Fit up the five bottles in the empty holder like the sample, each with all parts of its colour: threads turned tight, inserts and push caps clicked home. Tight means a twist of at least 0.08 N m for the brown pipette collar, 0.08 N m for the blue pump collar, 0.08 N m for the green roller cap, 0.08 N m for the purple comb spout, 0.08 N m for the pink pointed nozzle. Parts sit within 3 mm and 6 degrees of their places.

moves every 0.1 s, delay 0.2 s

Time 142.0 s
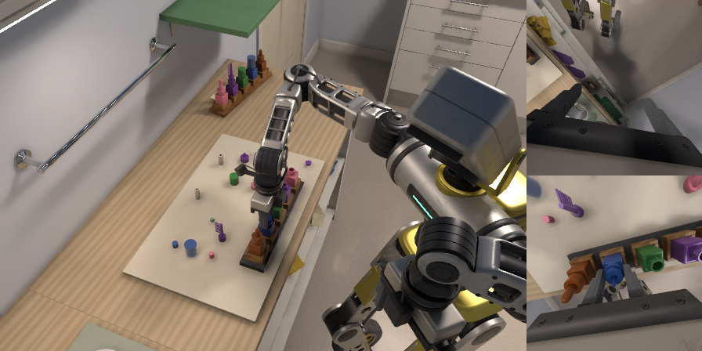C545 R504734443500600500544501590032e525668511 L553659327500600500536500407110e621616303

R500500501500523500500
R500500501500523500500
R500500500500521500500
R500500500500518500500
R500500500500511500500
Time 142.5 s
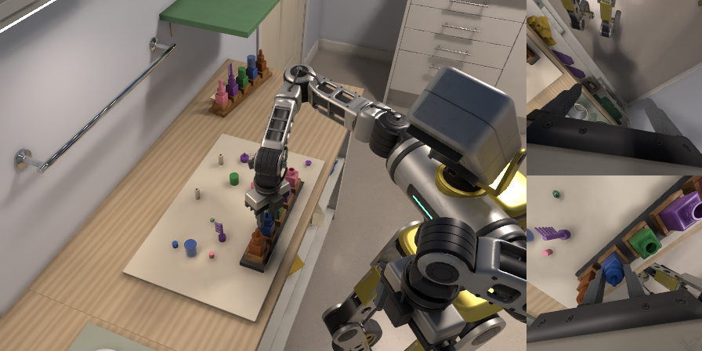C545 R504734443500600500578500562033e525669511 L553659326500600500536500407110e621616303

hold
hold
R500500500500501500514
hold
hold
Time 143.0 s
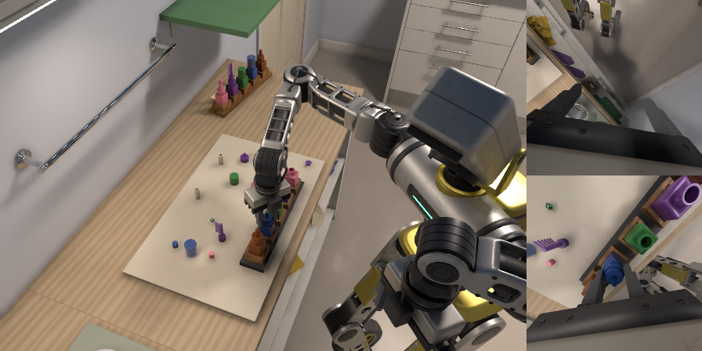C545 R504734443500600500586500551033e525669511 L553659327500600500536500407110e621616303

hold
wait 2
R500493500
R500485500
R500477500
R498471500500500500485
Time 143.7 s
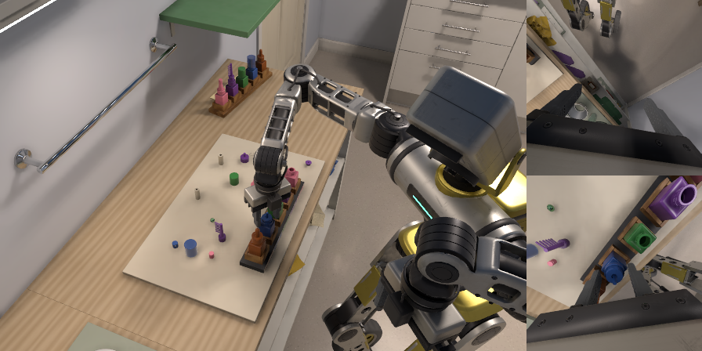C545 R504732443500600500586500551047e525669511 L553659327500600500536500407110e621616303

R489471499500499500500e497489496
R478476497e492489491
R463493496500498499500e487494486
R452510495500497499500
R448519494500497500500
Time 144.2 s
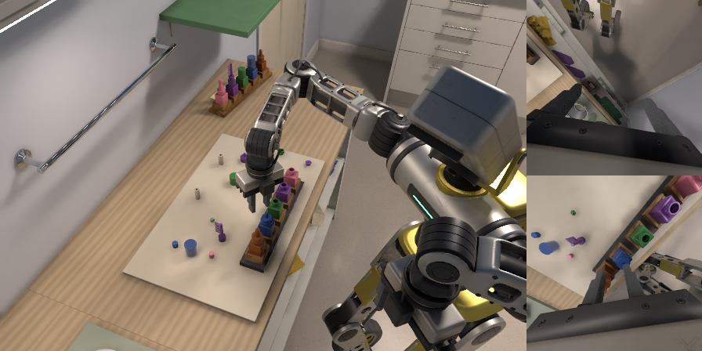C545 R497718442500600500585500552032e524664510 L553659327500600500536500407110e621616303

R448522494500497501500
R449522494500497501500
R448522494500497501500
R448523495500497501500
R449524495500497501500
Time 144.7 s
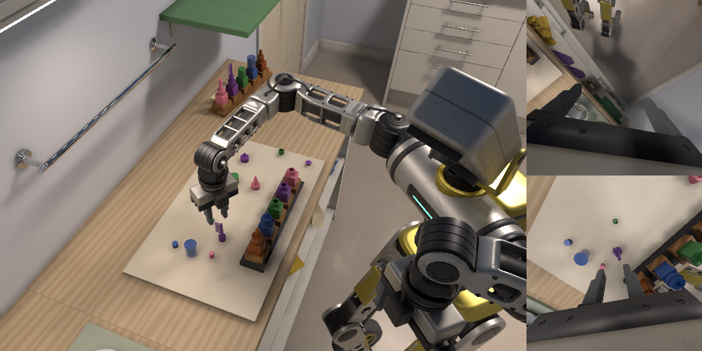C545 R468729438501600500582499557032e514667497 L553659327500600500536500407110e621616303

R453525495500497501500
R459526495
R472525497501498502500
R485522498
R494513500
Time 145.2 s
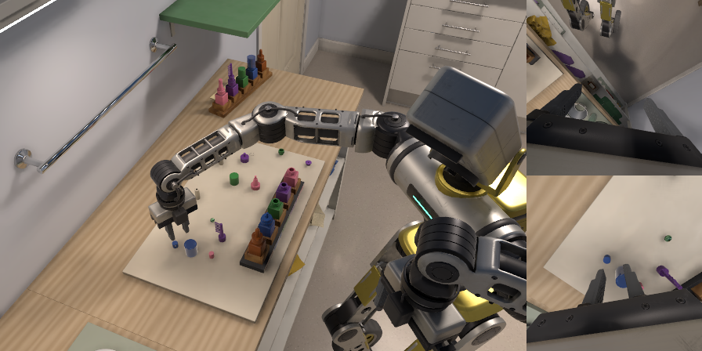C545 R444742436501600500580499560032e505674474 L553659326500600500536500407110e621616303

R498505500
hold
R500501500500500500500
hold
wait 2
R500506500
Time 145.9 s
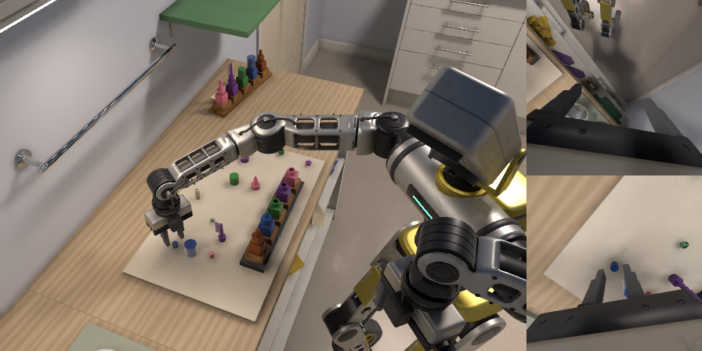C545 R441747436500600500579500561032e504678468 L553659327500600500536500407110e621616303

R500512500
R500513500
R499510500
R500506500
hold
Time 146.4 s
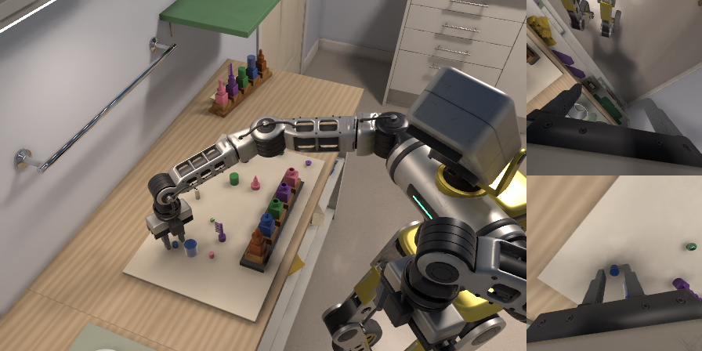C545 R441751436500600500579500561032e504680467 L553659327500600500536500407110e620616303

hold
R500500500500500500475
hold
hold
hold
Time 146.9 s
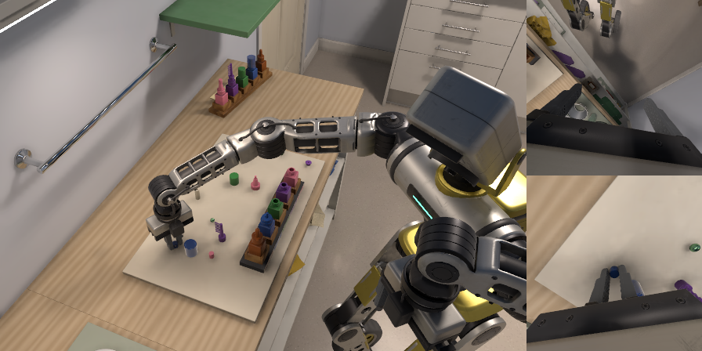C545 R441752435500600500579500561014e504680467 L553659327500600500536500407110e621616303

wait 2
R501491500
R503480500
R510469502
R519463502
R530464504e508476537
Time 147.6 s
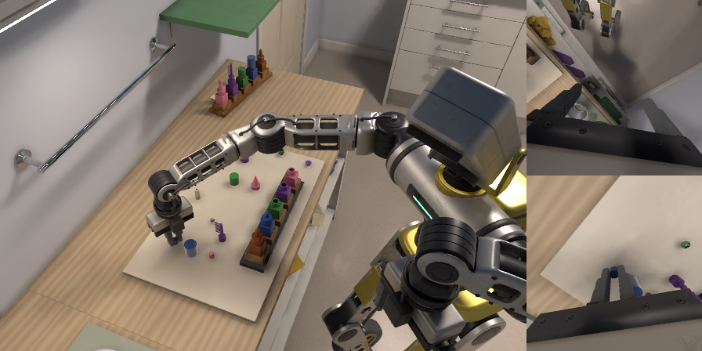C545 R442746435500600500579500561015e504678469 L553659326500600500536500407110e620616303

R540469505500501499500
R547477505
R550482505
R551485506
R552487506
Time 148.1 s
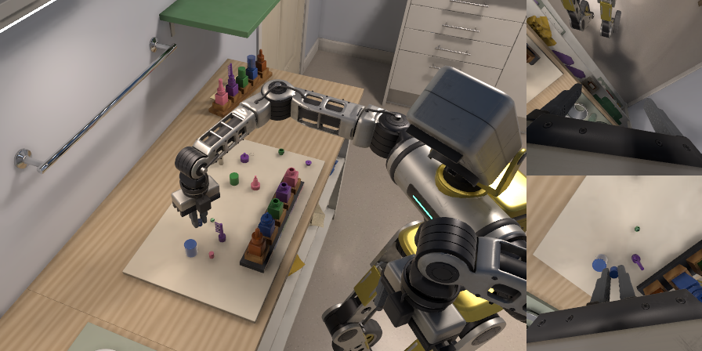C545 R462729438499600500579501561015e510667489 L553659327500600500536500407110e620616303

R552488505
R552488505
R550489505
R546492505
R534498504
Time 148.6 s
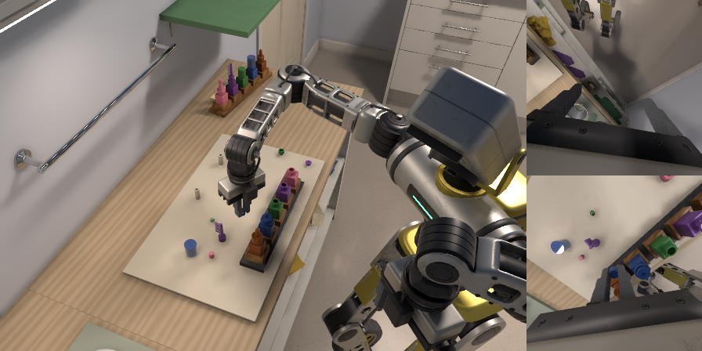C545 R491722441499600500579501561015e520666505 L553659327500600500536500407110e620616303

R521503502
R510503501
R503501500
hold
hold
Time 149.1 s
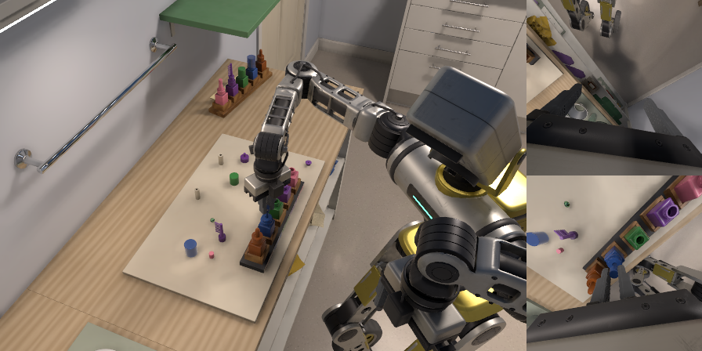C545 R504721443500600500579500561015e525666511 L553659327500600500536500407110e620616303

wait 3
R500501500
R500504500
R500505500
R500505500
R500505500
R500505500e501499502
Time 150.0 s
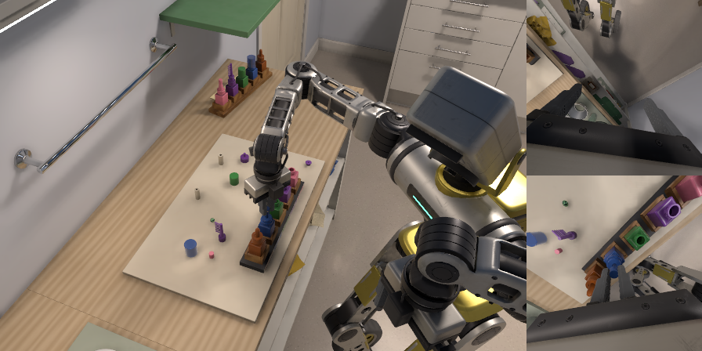C545 R504723443500600500579500561015e525667511 L553659327500600500536500407110e621616303

R500506500e501498502
R500506501
R500507501
R500509501
R500510501
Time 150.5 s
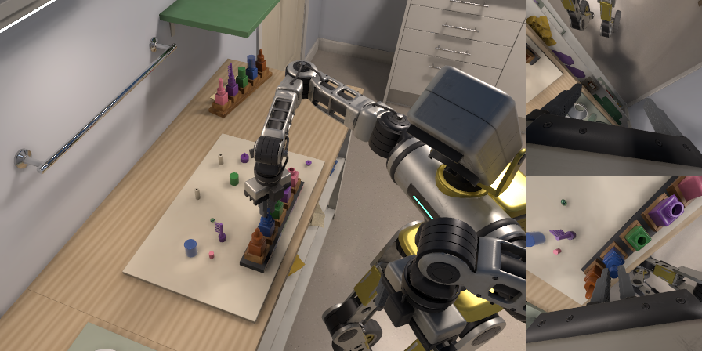C545 R504725443500600500579500561015e525666511 L553659326500600500536500407110e621616303

R500510500
R500509500
R500509501
hold
hold
R500504501
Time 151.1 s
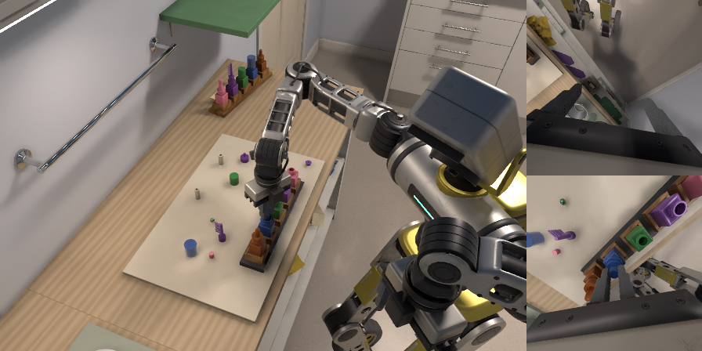C545 R504726442499600500579500561015e525667511 L554659326500600500536500407110e621616303

R501500501500501499514
R500500501
R500500500500500500500
hold
hold
hold
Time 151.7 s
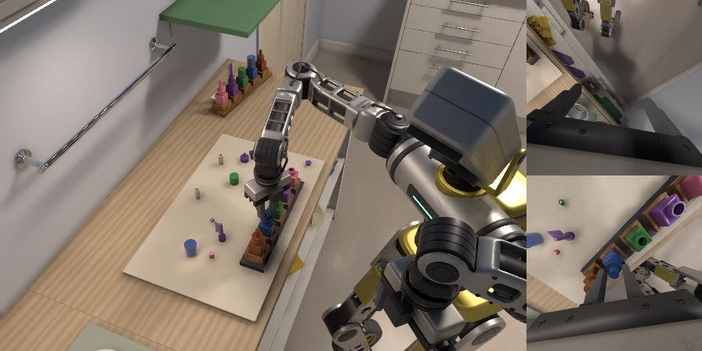C545 R504726443500600500580500560029e525667511 L553659327500600500536500407110e620616303

R500492500
R499483500500500500521
R491478498
R480478496500499500500
R465492492500498500500
R453509489500498500500
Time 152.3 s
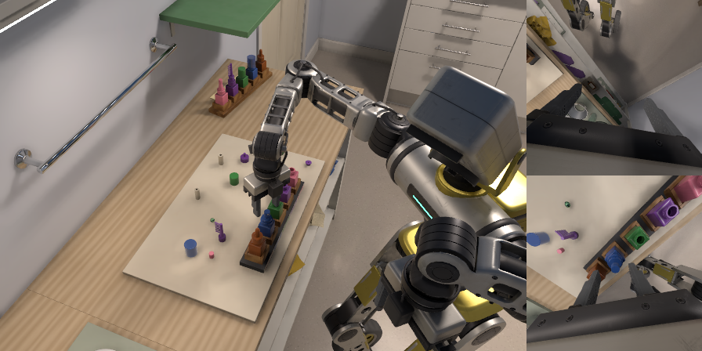C545 R502720442500600500580500560050e525665511 L553659327500600500536500407110e621616303

R448519488500498500500e478502473
R447523488e479501471
R448524488500498501500
R448524488500498501500
R451526489500498501500
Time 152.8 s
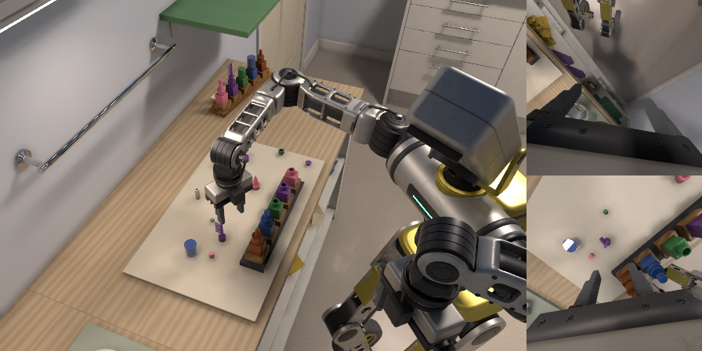C545 R478724436501600500578499563050e515665498 L553659327500600500536500407110e621616303

R457528491500498501500
R471526494
R485522497500499501500
R494513499
hold
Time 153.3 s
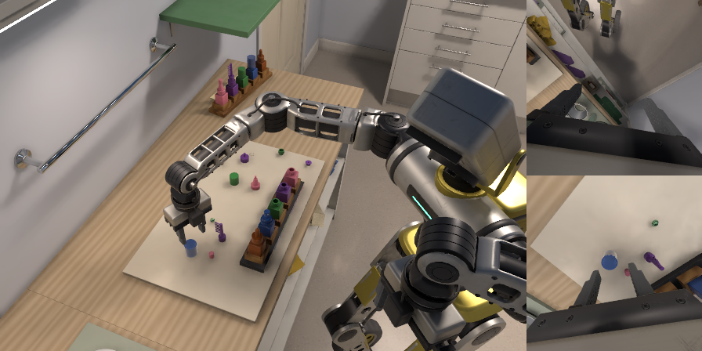C545 R454737431501600500576499565050e506671480 L553659326500600500536500407110e621616303

R500501500
hold
hold
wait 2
R500508500
R500517500
